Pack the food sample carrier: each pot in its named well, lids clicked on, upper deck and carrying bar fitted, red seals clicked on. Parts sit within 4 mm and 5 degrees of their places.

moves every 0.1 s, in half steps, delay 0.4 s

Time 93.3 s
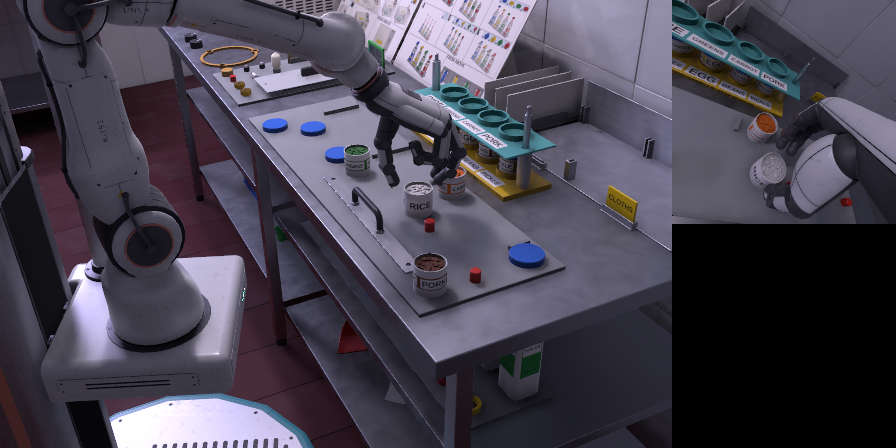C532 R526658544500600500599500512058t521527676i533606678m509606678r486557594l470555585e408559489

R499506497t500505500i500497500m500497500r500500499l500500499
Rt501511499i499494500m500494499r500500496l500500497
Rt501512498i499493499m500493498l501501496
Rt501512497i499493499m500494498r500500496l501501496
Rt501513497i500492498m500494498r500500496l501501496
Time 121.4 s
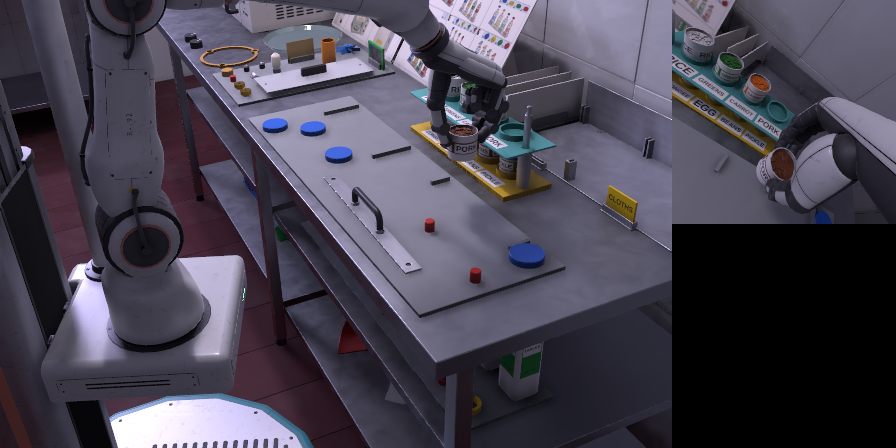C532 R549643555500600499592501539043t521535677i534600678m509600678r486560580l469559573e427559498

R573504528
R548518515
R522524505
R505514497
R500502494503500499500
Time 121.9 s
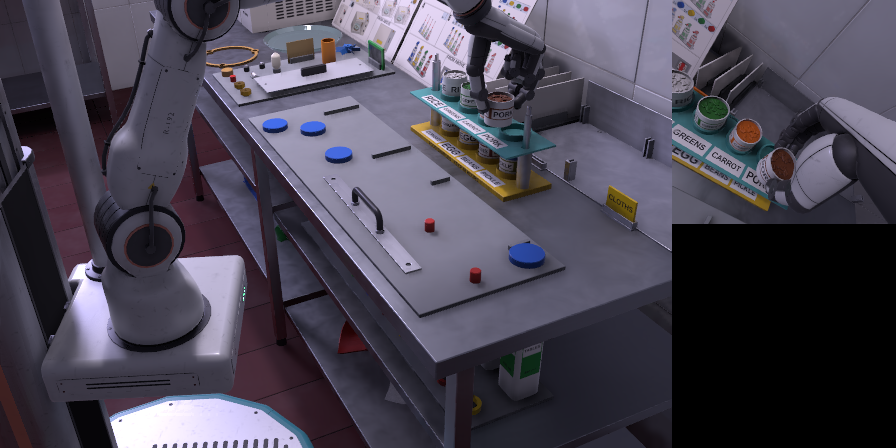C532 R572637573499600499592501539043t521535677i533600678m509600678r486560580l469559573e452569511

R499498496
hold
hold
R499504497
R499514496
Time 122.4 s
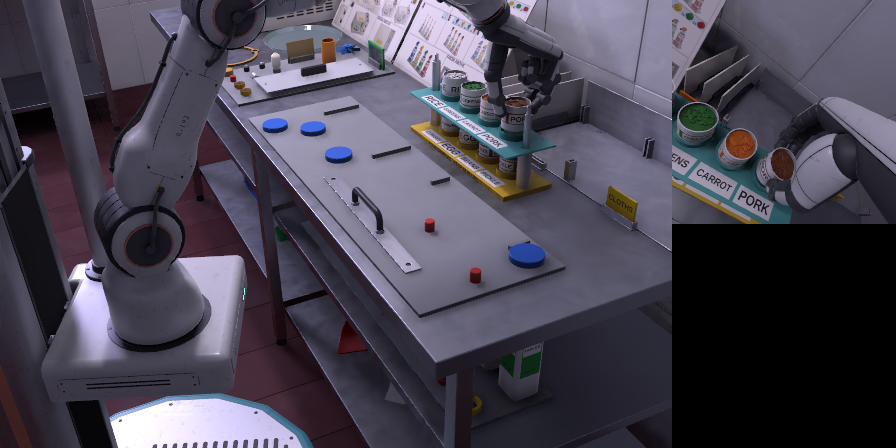C532 R577641575500600500592500539043t521535677i533600678m509600678r486560580l469559573e455570512

R499520496
R499518497
R499510497
hold
hold
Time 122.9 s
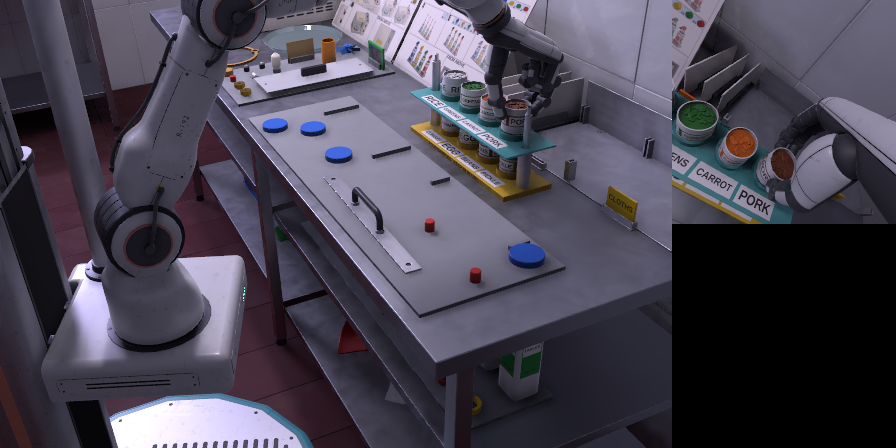C532 R577644575500600500592500539043t521535677i533600678m509600678r486560580l469559573e455571512

hold
Rt501508498i500496499m500496499
Rt500501500i500500501m500499500
Rt500499500i500501500m500501500
R496500499t500499500i500502500m500502500
Rt500498500i500502500m500502500
Rt500498500i500503500m500503500
R499496497t500498500
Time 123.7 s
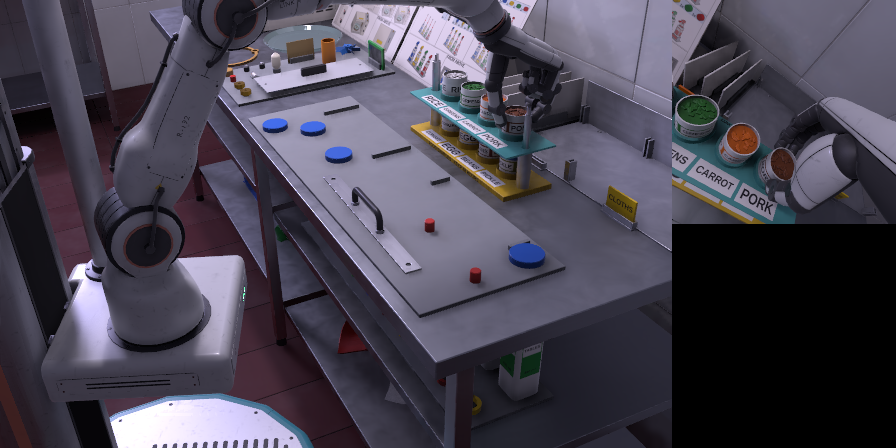C532 R577646575500600500592500539045t521533677i534601679m509600678r486560580l469559573e455571513

Rt500497500i500500499m500501500r500499502l500499502
Rt500498500i500499500l501497504
Rr500498508l502496505
R496486499t500495500i500505500m500504500r500499506l501498507
R494464500t500493500i500507500m500506500r500499504
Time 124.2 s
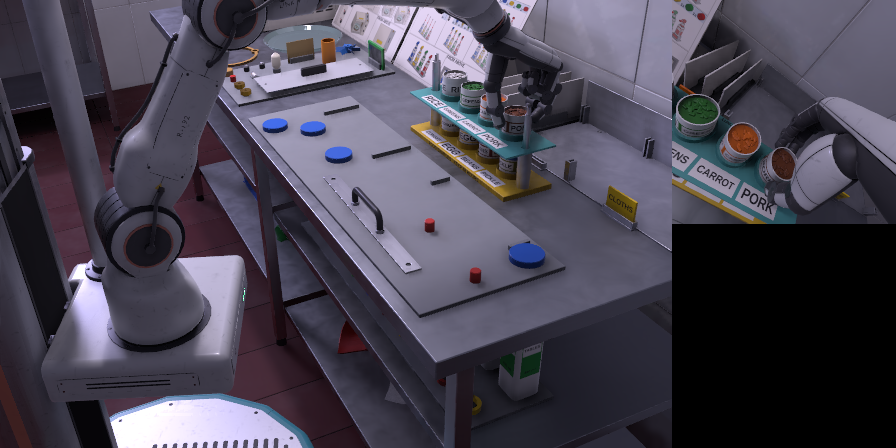C532 R577646575500600500592500539052t521531677i534604678m509604678r486560580l469559573e455571512

R482442505r500500503
R461432511r500500503l501500503
R438444518r500500503
R417474524r500500503l501500502
R407508529r500500503
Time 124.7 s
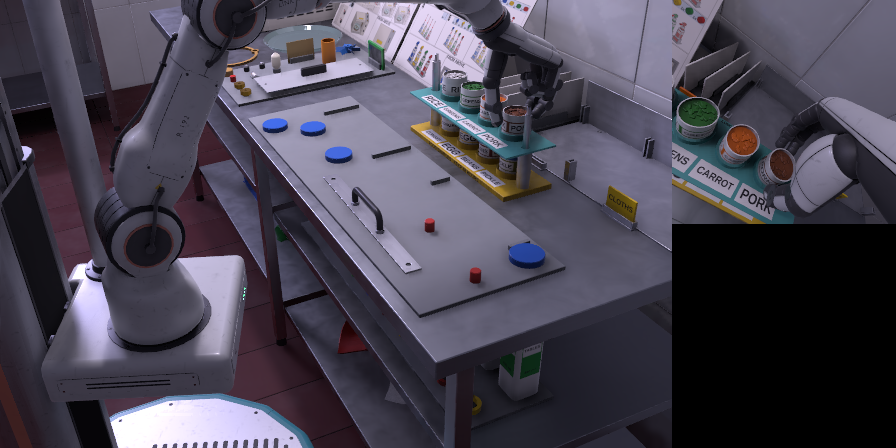C532 R576641575500600500592500539063t521524677i534609678m509609678r486558588l469556581e453570512

R407528529r500499502
R407536529
R407538529
R409538528
R409540528
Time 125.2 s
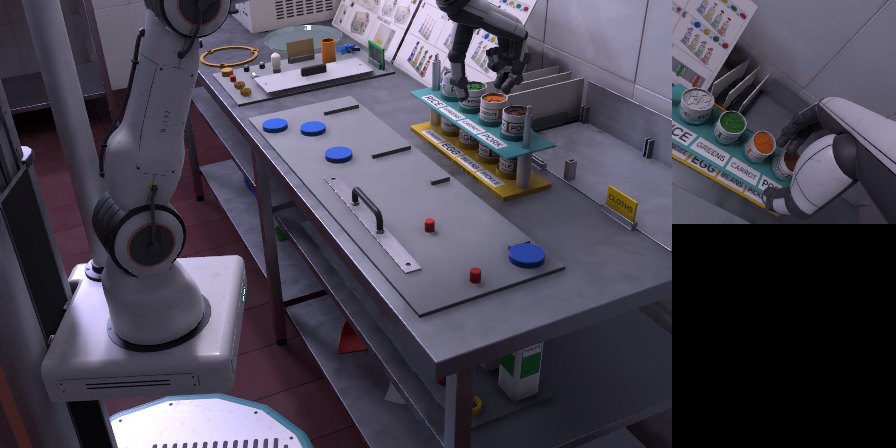C532 R557634582501600500592499539066t521522677i534610678m509610678r486558593l470555584e438563508

R409540528
R411540528
R411540528
R411538528
R411540528499500502500
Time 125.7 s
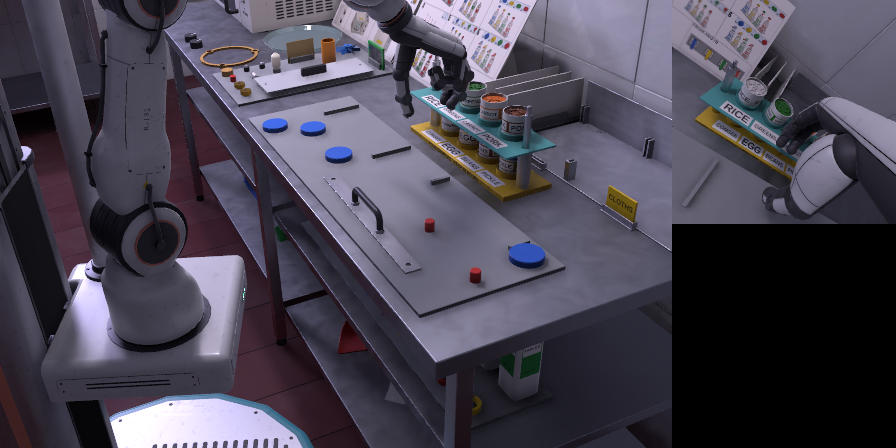C532 R532645590501600500592499539066t521522677i534610678m509610678r486557594l470555584e426560504

R411542528
R414544527
R421544525
R437540520
R458536512
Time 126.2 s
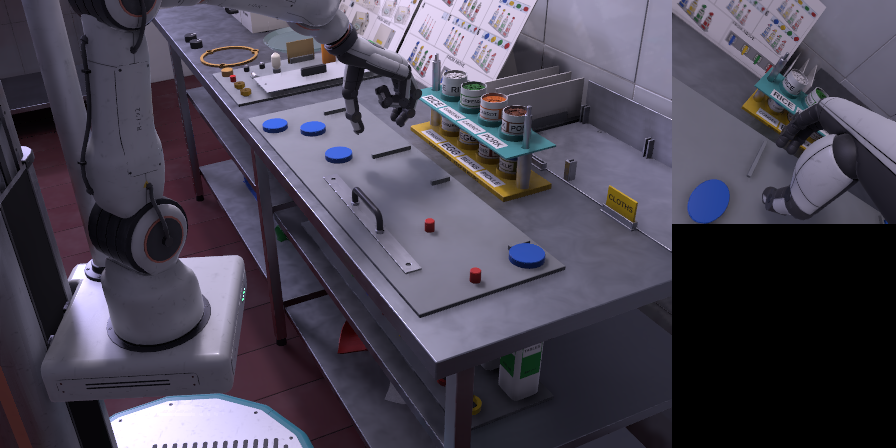C532 R511655597501600500592499539066t521522677i534610678m509610678r486557594l470555584e421559501

R480522504
R492510499
hold
hold
hold
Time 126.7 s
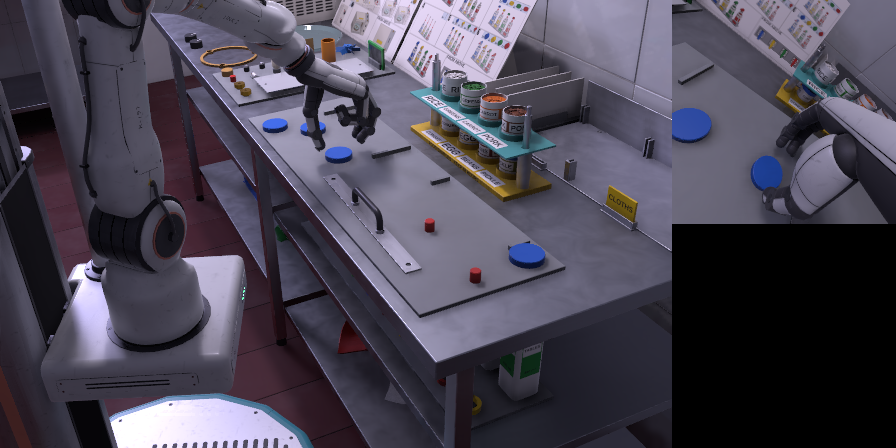C532 R492667604501600500592499539066t521522677i534610678m509610678r486557594l470555584e420559503

R501510498
R501522498t500503500i500497500m500497500
R501526498t500504500i500498500m500498500
R501520498t500502500i500498500
R501512498t500503500i500498500m500499500
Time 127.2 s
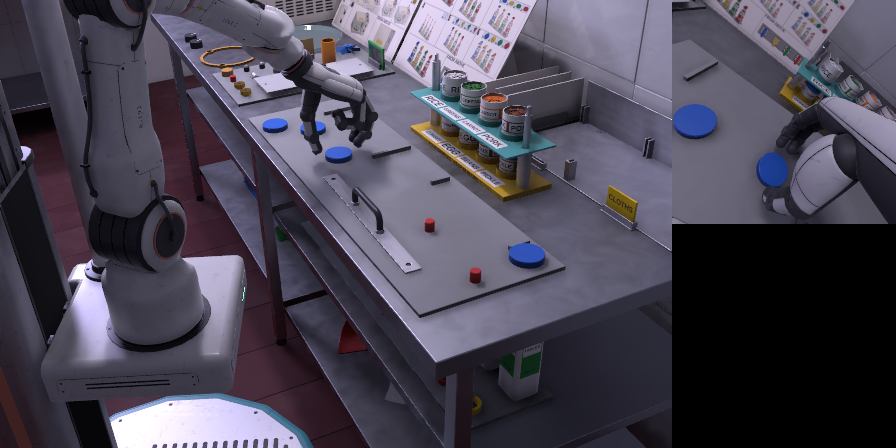C532 R491668604500600500592500539066t521522677i534610678m509610678r486557594l470555584e420559503

Rt500501500i500499500
hold
Rt500503500i500496500m500498500
Rt500505500i500494500m500495500
hold
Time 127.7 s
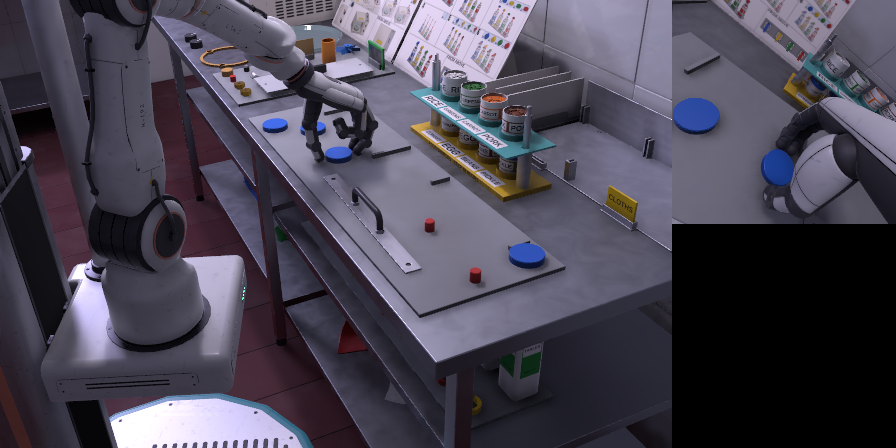C532 R491673604500600500592500539061t521525677i534608678m509608678r486557594l470555584e421559505

R499506497t501506500i500494500m500495500
Rt501506499
Rt501507499m500499500
Rt501505499i500497499m500499499
Rt501507499i499496499m500497499r500500496l500501497
R499504497m500496499l501500496
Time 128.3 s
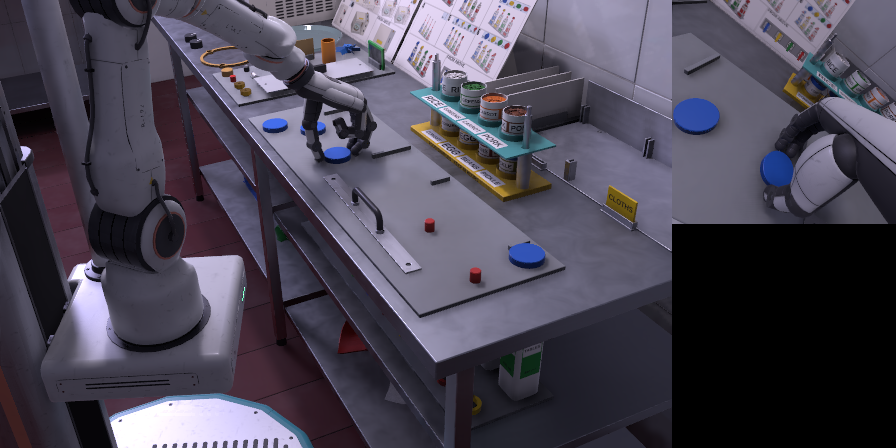C532 R491673604500600500592500539055t520525677i534603679m509601678r486557594l470555584e421559505

R499496496r500500496l501501496
R501482496t501507499r500500496l501501496
R504458499
R510436503t500507499r500501496l500501497
R521418507r500501496l500501497
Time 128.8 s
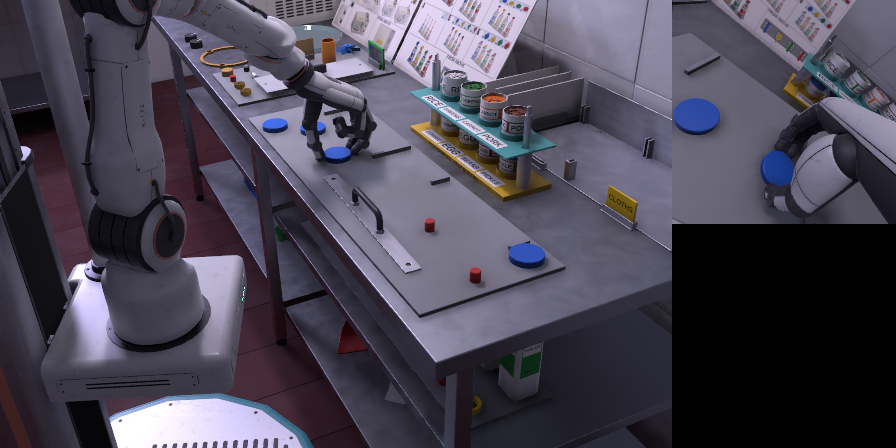C532 R491673604500600500592500539052t521528677i533601678m509601678r486557590l470556581e421559505

R535412509
R551418517r499502498l500501498
R568426524
R581442528
R588456528t499506499r500501499
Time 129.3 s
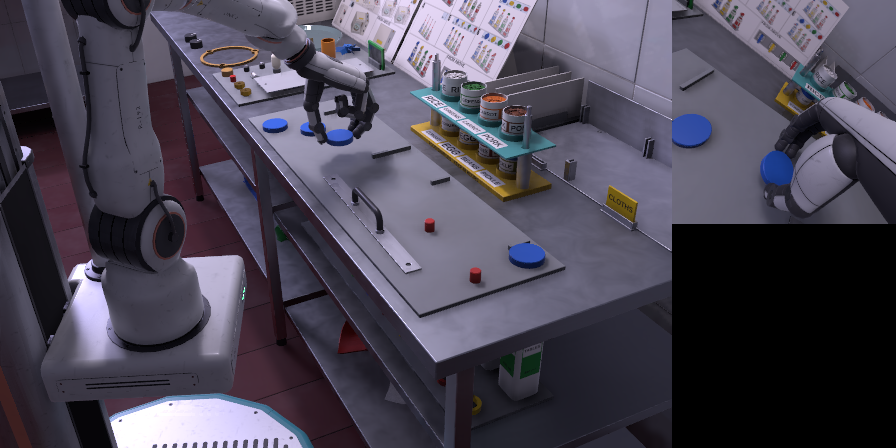C532 R495658605500600500592500539052t521528676i533601678m509601678r486558584l470558576e419559502

R593466530
R593470532
R595472532
R593472532
R595474532
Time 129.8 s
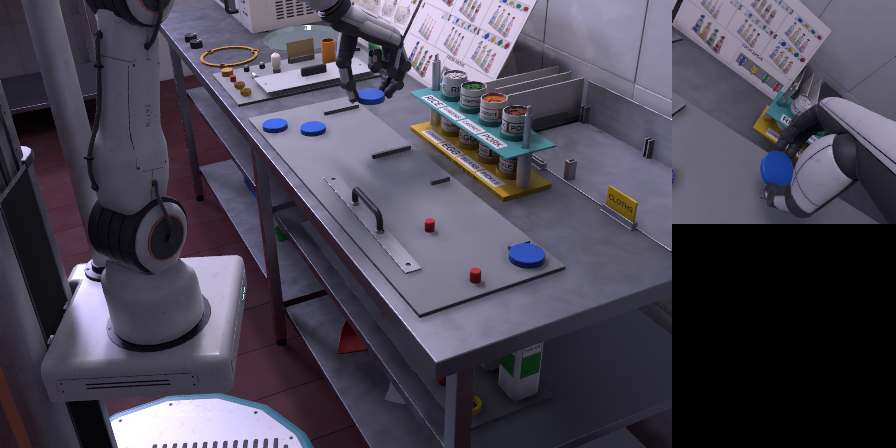C532 R515642612499600499592501539052t520528676i533601678m509601678r486560582l469559574e429562513

R593480532
R585492529
R572502523
R548514515
R523520507
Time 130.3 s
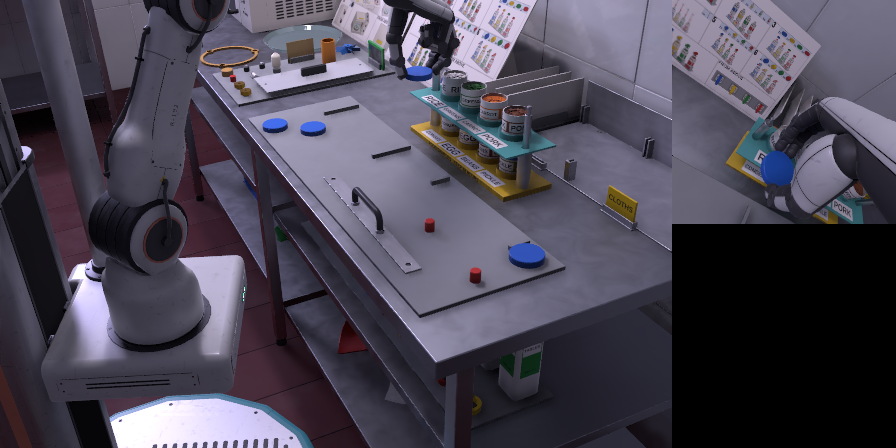C532 R538636621499600499592501539052t520528676i533601678m509601678r486560582l469559574e442569525

R508512502
hold
hold
hold
hold
